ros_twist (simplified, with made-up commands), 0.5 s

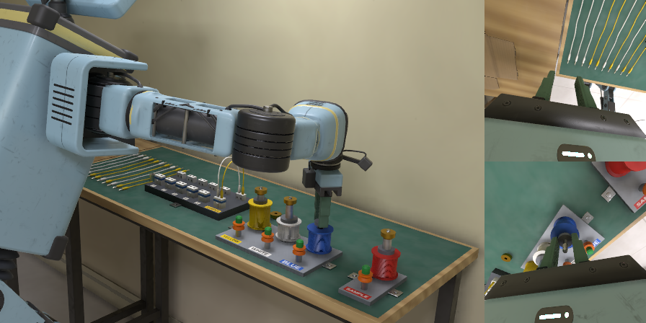R 438 -499 87, 0 0 -100, -63 -78 0, 25. L 360 365 161, -1 0 -100, 0 -100 0, 39. Base. Camera -591 -1207 605, 70 65 -30, 69 -73 3

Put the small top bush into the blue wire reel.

right_twist: {linear: {x: 0.000, y: 0.000, z: -0.017}, angular: {x: 0.00, y: 0.00, z: 0.00}}
right_gripper: {position: 0.001}
left_twist: {linear: {x: 0.000, y: 0.000, z: 0.000}, angular: {x: 0.00, y: 0.00, z: 0.00}}
left_gripper: {position: 0.039}
cmd_vel: {linear: {x: 0.000, y: 0.000}, angular: {z: 0.000}}
